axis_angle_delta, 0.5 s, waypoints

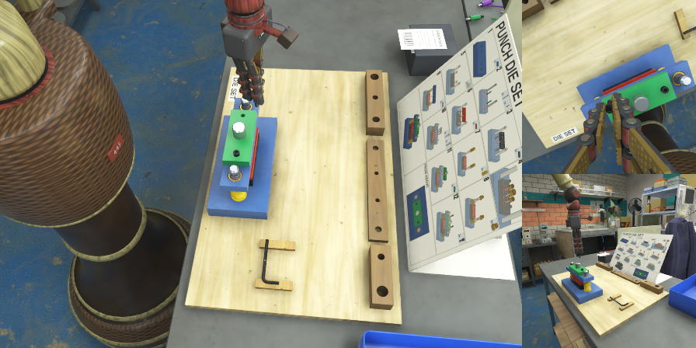R 488 134 1088, 2 0 -100, -22 -98 -1, 9. Base. Camera 713 -472 1774, -19 51 -84, 96 28 -5

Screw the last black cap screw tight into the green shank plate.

position: -3.4 0.1 -0.8; rotation: -0.02 0.05 1.00 13.1; gripper: 0.6
base: 0.1 0.0 0.0
